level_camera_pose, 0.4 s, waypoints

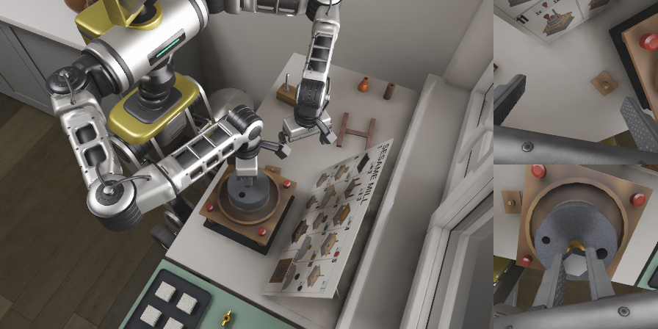R -26 827 487, 0 100 0, 2 0 -100, 23. L 125 881 612, 0 100 0, -94 0 -35, 110. Base. Camera 1033, -3 85 53, 100 3 0
R494707372500600500502500400023 L531720403500600500406500465110 B500500500

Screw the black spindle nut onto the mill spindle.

R493708371500600500422500437000
